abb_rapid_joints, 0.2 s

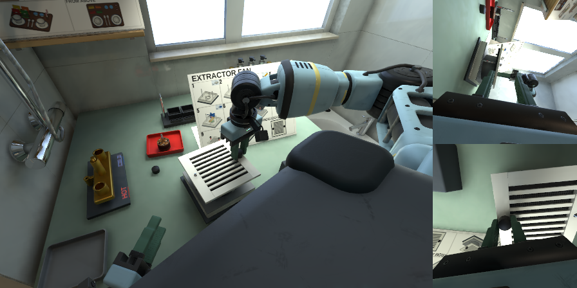R joints 95 74 -90 118 -94 86 45, 375 -368 126, 0 0 -100, 0 100 0, 26. L joints 1 12 -41 127 -149 23 -116, 320 -69 126, 58 -81 1, -1 1 100, 45. Torso joints 507. Base. Head -39 43. Camera 92 -52 557, 57 -46 -69, -63 -78 0
T_ROB_R: MoveAbsJ [95.0,73.6,-90.5,118.5,-94.0,85.9,45.1], vmax, fine, tool0;
T_ROB_R: g_MoveTo 25.6;
T_ROB_L: MoveAbsJ [0.7,12.5,-41.2,126.5,-148.8,22.8,-116.4], vmax, fine, tool0;
T_ROB_L: g_MoveTo 44.6;
Set_torso [506.8];
Set_base [0.0,0.0,0.0];
Set_head [-38.9,43.4];

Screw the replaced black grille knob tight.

T_ROB_R: MoveAbsJ [94.5,73.5,-89.9,118.8,-94.1,86.1,72.9], vmax, fine, tool0;
T_ROB_R: g_MoveTo 0.0;
T_ROB_L: MoveAbsJ [0.6,12.6,-41.2,126.4,-148.7,22.6,-116.4], vmax, fine, tool0;
Set_base [-0.1,0.1,0.0];
